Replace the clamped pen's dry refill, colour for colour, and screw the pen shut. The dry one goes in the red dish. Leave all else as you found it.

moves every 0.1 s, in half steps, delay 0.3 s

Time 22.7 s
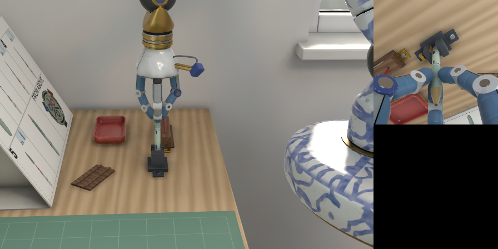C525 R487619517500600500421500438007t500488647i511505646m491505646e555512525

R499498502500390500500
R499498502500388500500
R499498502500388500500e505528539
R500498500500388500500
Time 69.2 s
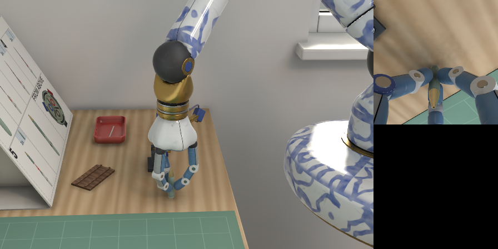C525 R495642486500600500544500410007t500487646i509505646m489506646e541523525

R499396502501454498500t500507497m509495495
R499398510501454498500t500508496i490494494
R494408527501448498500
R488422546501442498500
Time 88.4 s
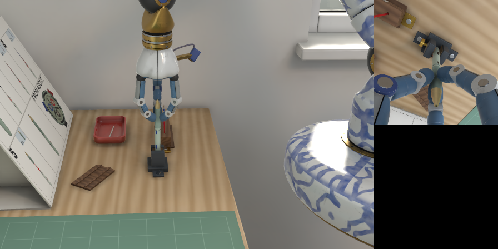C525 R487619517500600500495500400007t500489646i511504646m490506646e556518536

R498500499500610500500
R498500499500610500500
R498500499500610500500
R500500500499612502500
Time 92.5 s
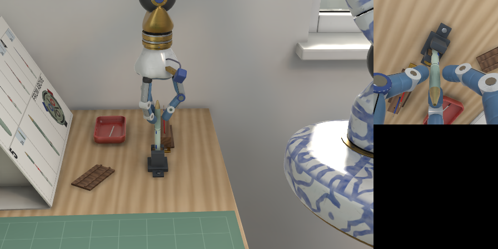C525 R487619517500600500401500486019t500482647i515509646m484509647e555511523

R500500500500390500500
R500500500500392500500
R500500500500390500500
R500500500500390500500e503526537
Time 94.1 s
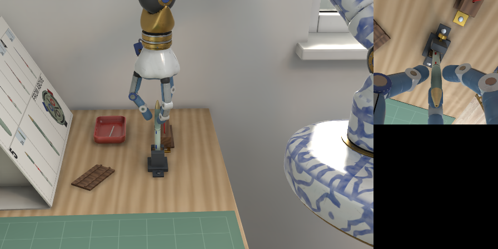C525 R487619517500600500600500497019t500483647i515509646m484509647e557530549

Rt500505500i496498500m504498500
Rt500506500m504498500
Rt500505500i496498500m505497500
Rt500505500i496498500m505497500
Rt500501499i496498500m500500499
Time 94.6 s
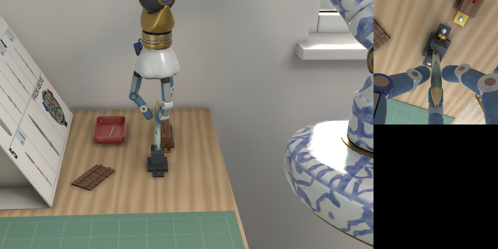C525 R486619517500600500600500497015t500485647i514508646m486508647e557529549

Rt500504498i497498498m505497497
Rt500507496i492496495m510494494
R500500500500508500500t500508496
R500500500500546500500i492496495
R500500500500586500500e500478481
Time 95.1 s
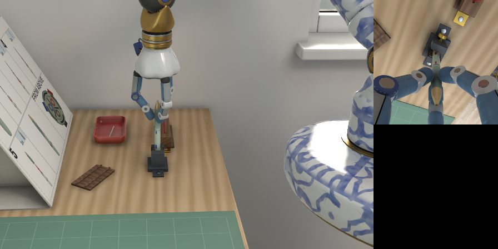C525 R486619517500600500600500497009t500488647i511506647m488507647e557529548

R501500498499606502500m510494494
R501500498499612502500t500508496i489496495m511493494
R501500498500612500500t500509496i488496494m511492494
R500500500500610500500t500510495i487496493m511492493
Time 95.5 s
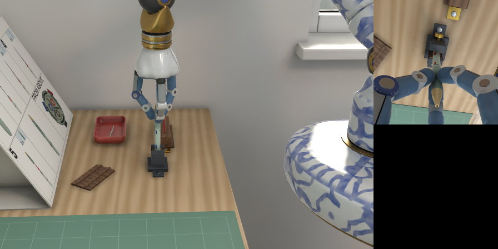C525 R486619517500600500593500464007t500490646i511505646m489507647e557527546

R500500500500610500500e499478470
R501500498500612500500
R499500497500610500500
R499500497499610502500
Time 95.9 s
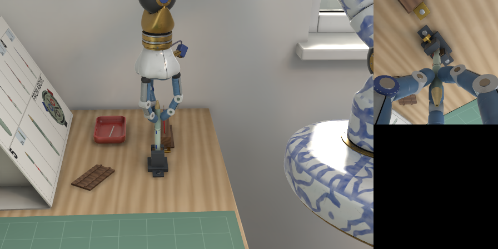C525 R487619517500600500536500407007t500490646i511505646m490506646e557520539

R498500499499610502500
R498500499498612499500
R498500499498612499500
R498500499500610500500i487497494e496486474
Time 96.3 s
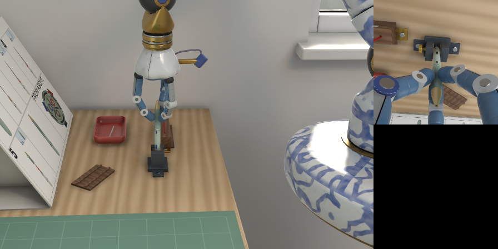C525 R487619517500600500456500410007t500489647i511505646m490506646e556515531

R498500499500610500500
R498500499500612500500
R498500499500610500500
R498500499499610502500
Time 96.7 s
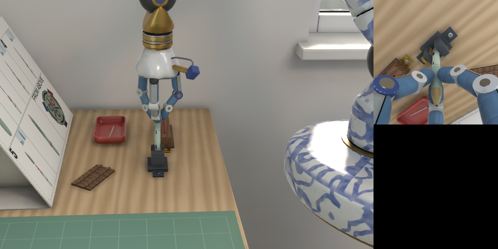C525 R487619517500600500404500472007t500489647i511505646m490506646e555512524

R497500501500610500500
R497500501500612500500
R497500501500610500500
R499500502500610500500e496496478
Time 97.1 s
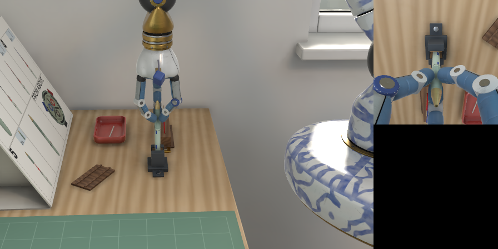C525 R487619517500600500415500553007t500489647i511505646m489506646e554509518

R499500502500612500500
R499500502500612500500
R500500500500610500500
R500500500500610500500
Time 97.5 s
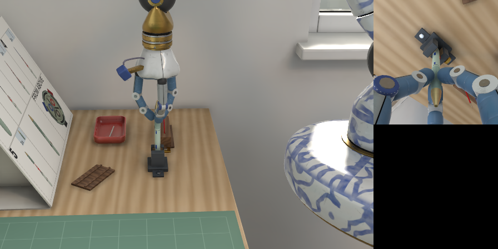C525 R487619517500600500481500598007t500490646i510505646m489506646e553508512

R502500501501612498500
R502500501501604498500i487498494m512492493
R502500501500564500500
R502500501500522500500
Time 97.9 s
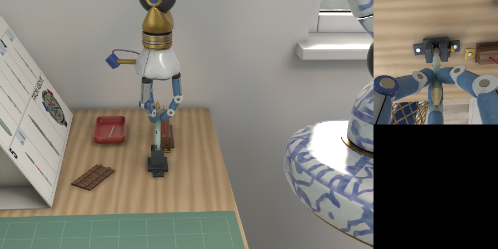C525 R486619517500600499560501580007t500490646i510505646m489506646e551507506

hold
hold
R503500499500494500500t500505498i494498497m506496497
R503500499500482500500t500499500i500499500m501500500
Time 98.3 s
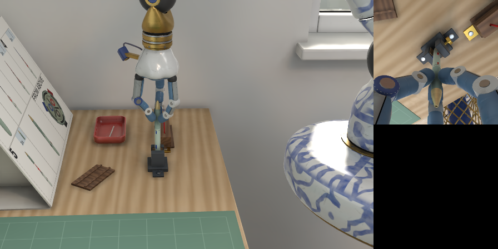C525 R486619517500600500591500541007t500490646i510506646m489506646e551507502

R502500501500446500500i501500500m499501500
R500500500502410501500t500499500i501501500m498501500e504502526
R500500500502392501500t500499500i501502500
R500500500500390500500t500498500i502502500m498502500
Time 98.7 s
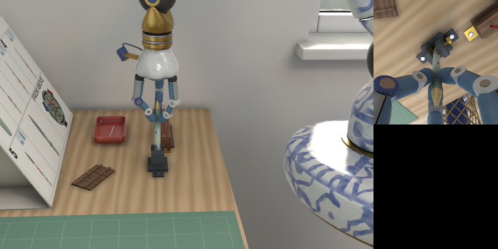C525 R487619517500600500589500546008t500489647i511506646m489506647e551507503

R500500500500390500500t500494499i504502500m497502500
R500500500500390500500i503501500m498502500
R500500500500390500500t500497500
R500500500500390500500
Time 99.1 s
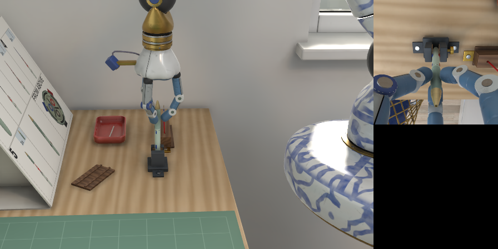C525 R487619517500600500534500594012t500487647i512508646m487507647e552507508

R500500500500390500500
R500498500500390500500e506508533
R500498500500392500500
R501500503500392500500
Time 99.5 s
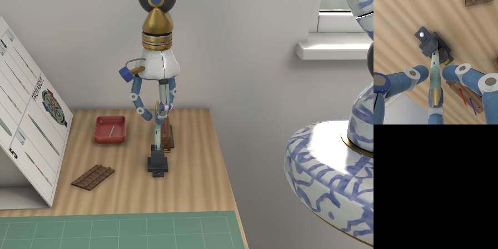C525 R487619517500600500454500589019t500482647i515509646m485509647e553508513

R500500500501390498500
R500500500501390498500
R500500500500390500500e505516537
R500500500500390500500
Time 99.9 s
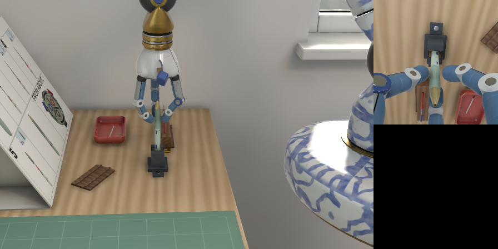C525 R487619517500600500404500527019t500482647i515509646m485509647e554510520

R502500501500390500500
R500500500500392500500
R500500500501392498500
R500500500501390498500
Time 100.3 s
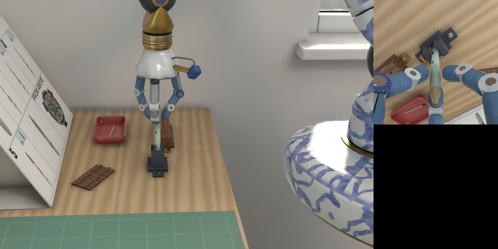C525 R487619517500600500415500447019t500482647i515509646m485509647e555513527

R500500500500390500500e505526539
R500500500500390500500
R500500500500392500500
R500500500500392500500
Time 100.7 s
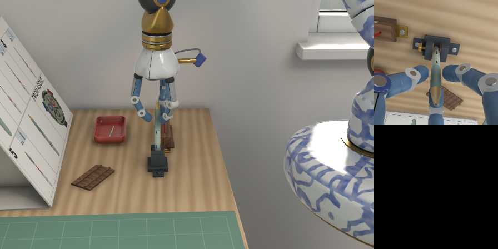C525 R487619517500600500481500402019t500482647i515509646m485509647e556517534

R500498500500390500500
R500498500500390500500e502532534
R500500500500390500500
R500502500500398500500
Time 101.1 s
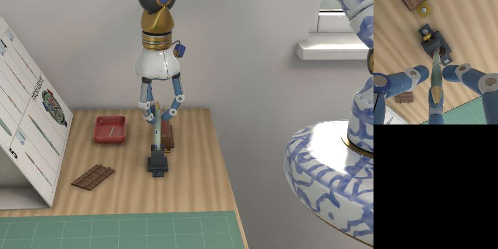C525 R486619517500600500559500419019t500482647i515509646m485509647e557522542

R500500500502436501500
hold
R502500501500496500500
R502500501
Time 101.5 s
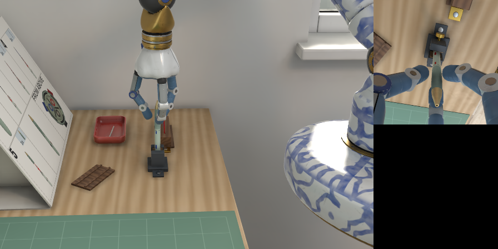C525 R486619517500600500599500487019t500482647i515509646m485509647e557529548

hold
R501498498500502500500t500503500i498499500m502498500
Rt500505500i496498500m504497500
R500500500t500505500m504497500
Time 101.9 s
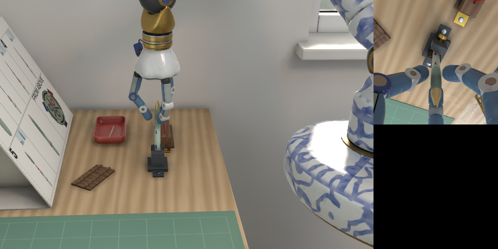C525 R487619517500600500600500497019t500482647i515509646m485509647e557530549

Rt500505500i496498500m505497500
Rt500505500i496498500m505497500
Rt500501500i498499500m501500500
Rt500504497i495497497m506497496
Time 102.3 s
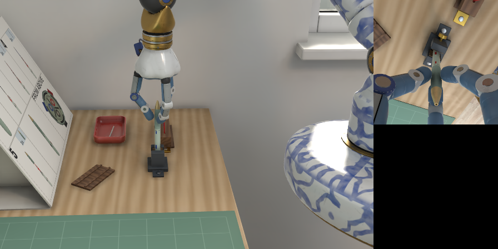C525 R487619517500600500600500497012t500487647i513507646m487507647e557529549

Rt500507495i491495494m511494493
R500500500500508500500t500507496m510494494
R500500500500546500500
R500500500500588500500i492496496e498480480
R500500500500606500500
